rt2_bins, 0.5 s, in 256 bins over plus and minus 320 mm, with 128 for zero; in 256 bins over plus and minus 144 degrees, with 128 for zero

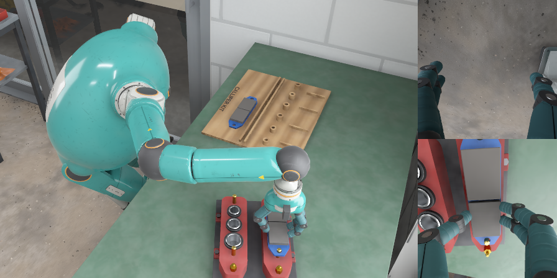R 418 -638 934, 1 5 -100, 99 -15 0, 39, tips 0 -32 145, 12 25 147, -12 25 146. L 85 353 217, 0 1 -100, 0 -100 -1, 126, tips 0 75 145, 12 -74 147, -12 -74 147. Base. Camera 191 -1252 1812, 7 73 -68, 100 -10 0

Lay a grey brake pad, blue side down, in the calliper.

0 128 128 127 128 128 128 186 128 113 134 128 140 133 128 140 133 128 128 128 128 128 128 0 128 128 128 128 128 128 128 128 128 128 128 128
